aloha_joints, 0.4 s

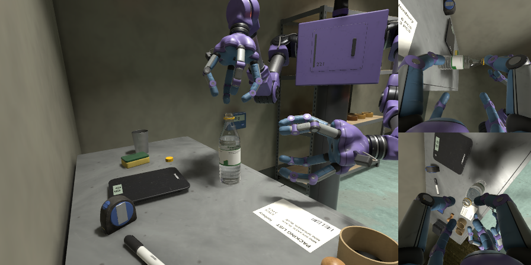R joints 50 0 87 58 -144 -68, 759 -252 1127, 44 2 -90, -52 82 -23, 68, tips 0 -44 179, 44 0 179, 0 44 179, -44 0 179. L joints 41 -8 44 108 -86 154, 755 -94 984, 21 -98 -4, 67 11 74, 128, tips 0 74 179, 73 0 179, 0 -74 179, -73 0 179. Camera 1354 6 1173, -82 -52 -24, -52 85 -5
[0.716, -0.135, 0.771, 1.884, -1.498, 2.680, 0.66, 0.000, 0.074, 0.179, 0.073, 0.000, 0.179, 0.000, -0.074, 0.179, -0.073, 0.000, 0.179, 0.865, 0.000, 1.521, 1.013, -2.507, -1.181, 0.35, 0.000, -0.044, 0.179, 0.044, 0.000, 0.179, 0.000, 0.044, 0.179, -0.044, 0.000, 0.179]

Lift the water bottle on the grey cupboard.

[0.685, -0.142, 0.779, 1.911, -1.444, 2.656, 0.66, 0.000, 0.074, 0.178, 0.074, 0.000, 0.179, 0.000, -0.074, 0.179, -0.074, 0.000, 0.179, 0.932, -0.017, 1.406, 1.082, -2.630, -1.271, 0.35, 0.000, -0.044, 0.179, 0.044, 0.000, 0.179, 0.000, 0.044, 0.179, -0.044, 0.000, 0.179]
